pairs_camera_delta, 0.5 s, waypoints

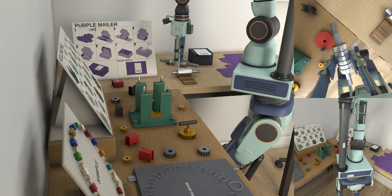R 143 -167 1534, -2 91 41, 41 -37 83, 38. Base. Camera 633, 3 -91 -41

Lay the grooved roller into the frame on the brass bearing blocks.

position x=-77 y=+14 z=-179 rotation rx=-1.1 ry=+30.0 rz=+13.7 grip=-38 | base forward=+0 left=+0 turn_left=+0.0
